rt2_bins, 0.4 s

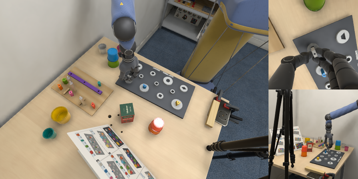R 442 -658 64, -7 5 -100, -73 68 9, 0, tips 0 -11 176, 15 14 178, -15 7 177. Base. Camera 930 -578 783, -49 -4 -87, -20 98 7

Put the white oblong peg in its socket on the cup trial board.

0 128 128 120 128 128 128 254 128 128 128 128 128 128 128 128 128 128 128 128
